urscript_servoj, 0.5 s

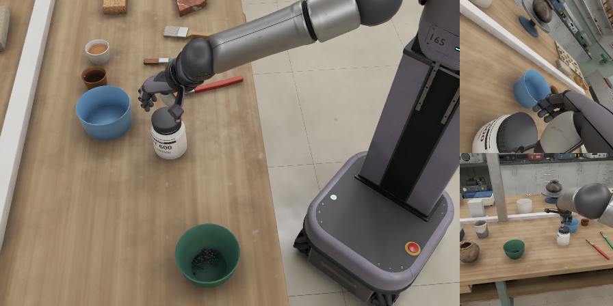R joints 113 -18 -52 85 33 -34 47, 542 -384 118, -1 0 -100, 18 -98 0, 59, tips 13 3 104, 18 74 105, 4 75 105, -10 76 103. Torso joints 752. Camera 959 157 865, -46 -39 -80, -65 76 -1
servoj([1.9645, -0.3157, -0.9006, 1.4757, 0.5776, -0.5862, 0.8284])
rq_move(70)
set_thumb([0.013, 0.003, 0.104])
set_index([0.018, 0.074, 0.105])
set_middle([0.004, 0.075, 0.105])
set_ring([-0.010, 0.076, 0.103])
set_torso([0.752])

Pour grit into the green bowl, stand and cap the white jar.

servoj([2.3078, 0.0379, -0.4870, 1.6713, 0.3578, -0.1065, 0.1518])
rq_move(151)
set_thumb([0.013, 0.014, 0.104])
set_index([0.018, 0.064, 0.105])
set_middle([0.004, 0.066, 0.106])
set_ring([-0.010, 0.064, 0.103])
